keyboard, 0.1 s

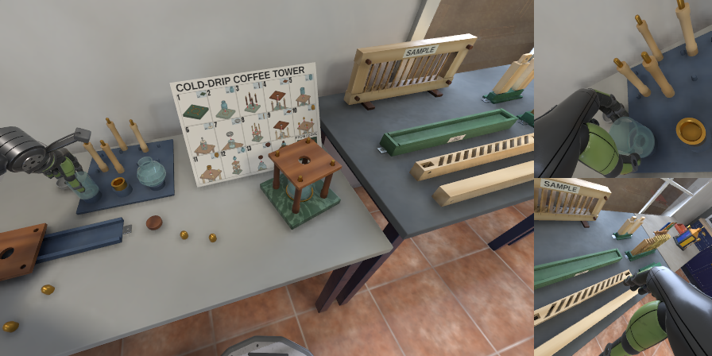R 532 211 410, 0 100 -1, 66 0 75, 96, tips 15 -12 123, 21 106 124, 4 106 125, -13 107 122, -28 104 102. L -503 495 426, 0 100 0, 57 0 -82, 51, tips 15 -14 124, 23 -80 126, 6 -80 126, -10 -40 66, -21 -39 59. Base. Camera 1302, 0 75 66, 100 0 0

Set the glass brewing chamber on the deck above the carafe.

L> x6 thumb 0 1 0
